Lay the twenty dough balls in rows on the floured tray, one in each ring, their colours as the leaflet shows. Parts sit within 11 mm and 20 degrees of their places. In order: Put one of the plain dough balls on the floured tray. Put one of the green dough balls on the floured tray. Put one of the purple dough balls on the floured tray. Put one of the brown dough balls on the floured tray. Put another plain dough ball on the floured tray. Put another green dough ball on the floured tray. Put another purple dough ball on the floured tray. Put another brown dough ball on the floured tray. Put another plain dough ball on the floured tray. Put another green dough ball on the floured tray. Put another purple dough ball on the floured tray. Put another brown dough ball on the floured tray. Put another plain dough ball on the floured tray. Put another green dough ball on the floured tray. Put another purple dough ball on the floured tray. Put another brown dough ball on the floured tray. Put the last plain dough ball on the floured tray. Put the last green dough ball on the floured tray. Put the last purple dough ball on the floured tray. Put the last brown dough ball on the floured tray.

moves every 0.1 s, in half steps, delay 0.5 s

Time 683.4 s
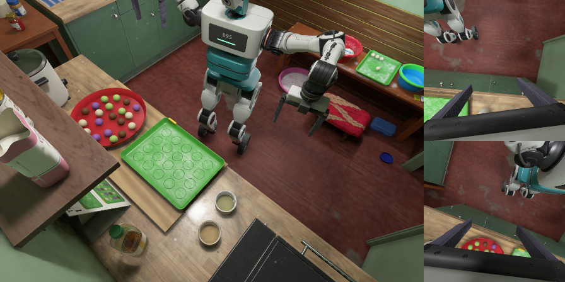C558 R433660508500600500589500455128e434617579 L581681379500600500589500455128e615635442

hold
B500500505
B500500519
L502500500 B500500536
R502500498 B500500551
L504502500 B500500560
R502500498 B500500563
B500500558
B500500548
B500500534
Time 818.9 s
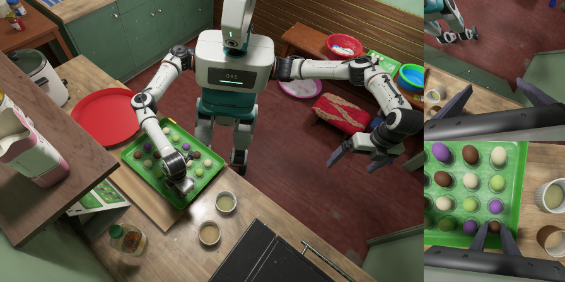C558 R473736331500600501571501429043e438677397 L623681337500600500599500488128e634635408

R500430502500500500540
R499408516498500500540
R499406536500500500540
R496414558500500500540e458448527
R498430576500500500540e447438538
R496448583502500500540e449444542
R498464576504500500540e459456539
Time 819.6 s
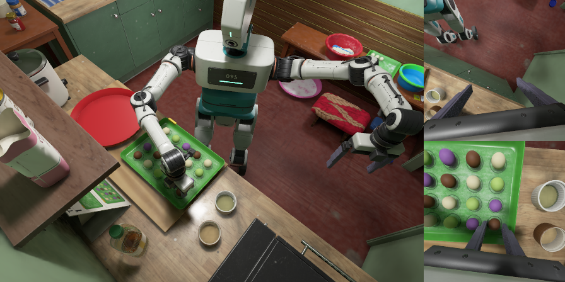C558 R473726332500600500571500429043e437671397 L623681337500600500599500488128e634635408

R497482546504500500540
R499496516502500500526
hold
hold
hold
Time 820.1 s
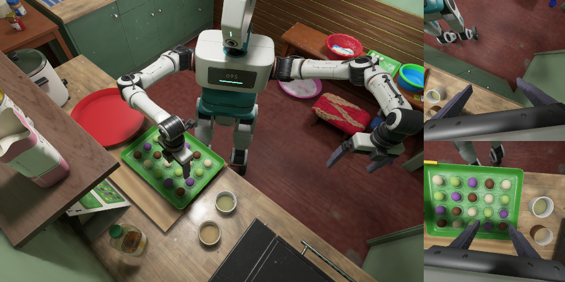C558 R472707348499600499571499429083e427659405 L623681337500600500599500488128e634635408

hold
R500500500
hold
hold
hold
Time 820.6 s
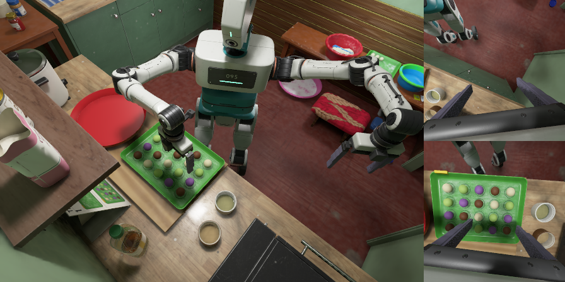C558 R472705354499600500571500429128e423656408 L623681337500600500599500488128e634635408

hold
hold
hold
hold
hold
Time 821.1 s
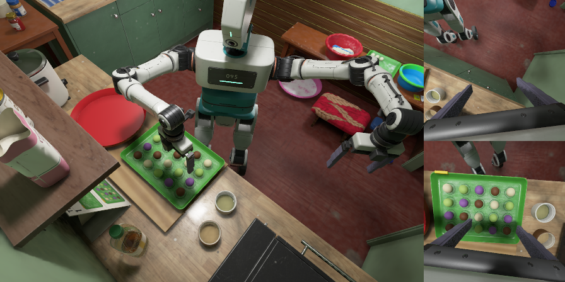C558 R472705354499600500571500429128e424656408 L623681337500600500599500488128e634635408

hold
hold
hold
hold
hold
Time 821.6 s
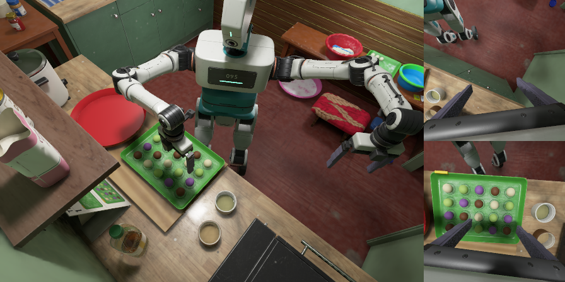C558 R472705354499600500571500429128e424656408 L623681337500600500599500488128e634635408

done
